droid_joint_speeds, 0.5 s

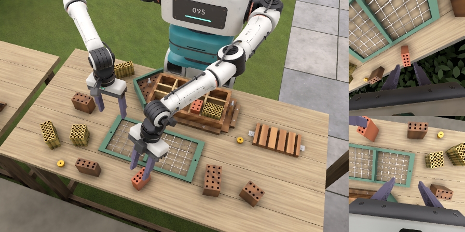R joints 118 37 -125 94 -71 69 49, 513 -217 124, 8 0 -100, -2 -100 -1, 82. L joints 93 -10 -105 26 100 -63 14, 700 -31 108, 36 -15 -92, 39 92 0, 48. Torso joints 390. Base. Camera 1034 201 1029, -53 -17 -83, -32 95 1

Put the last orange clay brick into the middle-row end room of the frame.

[-0.19, -0.06, 0.06, -0.66, 0.11, 0.22, 0.69, 0.36, 0.00, 0.00, 0.00, 0.00, 0.00, 0.00, 0.00, 0.63, -0.001, 0.000, 0.000, 0.000]
